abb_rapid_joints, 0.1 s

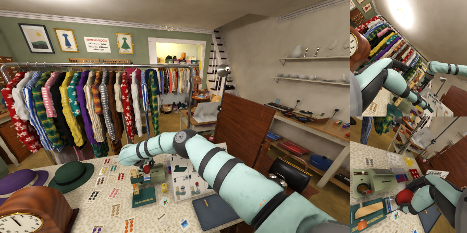R joints 95 18 -113 57 111 -91 155, 584 -106 241, 3 5 -100, 42 -91 -3, 31, tips 13 17 104, 20 60 105, 5 60 105. L joints -11 42 -26 104 -1 43 92, 347 182 266, 21 -96 17, -92 -26 -30, 81, tips 13 10 103, 18 -89 104, 3 -89 105. Torso joints 373. Base. Camera 88 -38 779, 82 -40 -41, -43 -90 1
T_ROB_R: MoveAbsJ [94.6,17.8,-112.6,56.8,110.5,-90.9,155.1], vmax, fine, tool0;
T_ROB_R: g_MoveTo 30.5;
T_ROB_R: Set_thumb [12.5,16.9,104.4];
T_ROB_R: Set_index [19.9,60.1,105.5];
T_ROB_R: Set_middle [5.1,59.9,105.3];
T_ROB_L: MoveAbsJ [-11.2,41.9,-26.4,104.3,-1.2,43.3,92.0], vmax, fine, tool0;
T_ROB_L: g_MoveTo 80.6;
T_ROB_L: Set_thumb [12.7,10.3,103.3];
T_ROB_L: Set_index [17.8,-89.0,104.3];
T_ROB_L: Set_middle [3.4,-89.5,105.3];
Set_torso [373.1];
Set_base [0.0,0.0,0.0];

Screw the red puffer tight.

T_ROB_R: MoveAbsJ [91.3,8.5,-111.5,35.4,125.3,-104.7,164.2], vmax, fine, tool0;
T_ROB_R: g_MoveTo 15.9;
T_ROB_R: Set_thumb [14.8,42.1,96.4];
T_ROB_R: Set_index [18.1,46.2,101.6];
T_ROB_R: Set_middle [4.8,47.1,101.1];
T_ROB_L: MoveAbsJ [-11.2,42.0,-26.4,104.3,-1.2,43.2,92.0], vmax, fine, tool0;
Set_base [0.0,-0.1,0.0];
